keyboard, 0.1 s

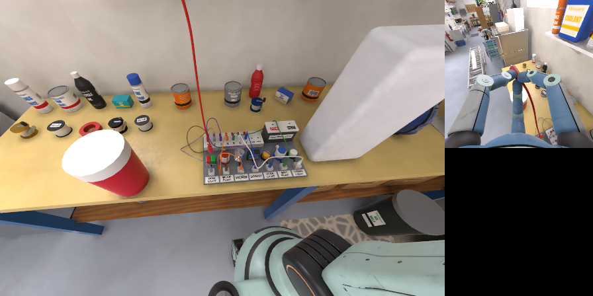R -114 -181 236, -94 22 24, 33 56 76, 4, tips 0 -14 147, 8 2 140, -8 1 141. Base. Head -5 55. Camera 639, 0 82 58, 100 0 0

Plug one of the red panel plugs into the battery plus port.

> x3 B 1 7 0.0
